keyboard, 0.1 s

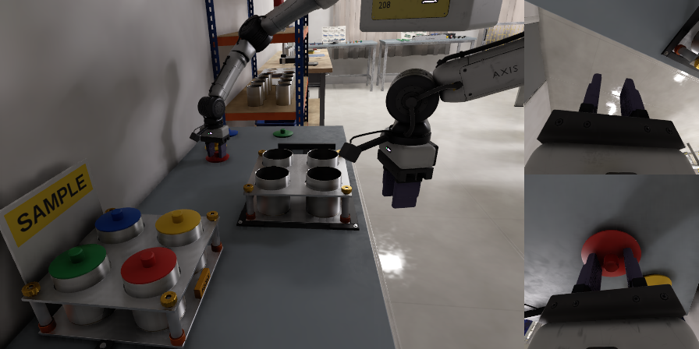R -194 448 1171, 0 100 0, -92 0 40, 37. L 224 293 517, 0 100 0, -5 0 100, 32. Base. Camera 471, -2 42 91, 100 5 0

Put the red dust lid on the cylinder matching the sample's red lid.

R> x24
